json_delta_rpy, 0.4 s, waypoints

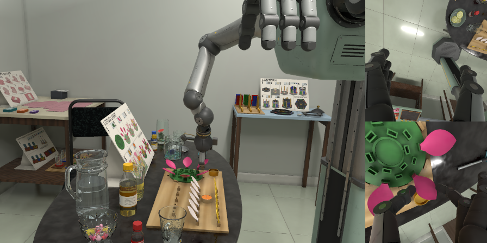R 265 -436 66, -11 -36 -93, -28 -88 38, 36, tips 0 -28 145, 23 94 136, 0 25 146, -23 93 137. L 376 414 550, 0 0 -100, 0 -100 0, 126, tips 0 76 145, 23 -74 147, 0 -74 147, -23 -74 147. Base. Camera 537 823 530, -14 -97 -22, -99 13 3

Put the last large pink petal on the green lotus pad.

{"right": {"position": {"x": -0.8, "y": -0.7, "z": -3.7}, "grip": 0.17, "thumb": {"thumb_x": 0.0, "thumb_y": 2.9, "thumb_z": -0.6}, "index": {"index_x": 0.0, "index_y": -0.3, "index_z": 0.2}, "middle": {"middle_x": 0.0, "middle_y": -3.8, "middle_z": -0.7}, "ring": {"ring_x": 0.0, "ring_y": -0.1, "ring_z": 0.1}}, "left": {"position": {"x": -0.3, "y": 0.1, "z": 0.1}, "rotation": {"roll": 0.0, "pitch": -0.1, "yaw": 0.0}}, "base": {"forward": 0.1, "left": 0.1, "turn_left": 0.0}}
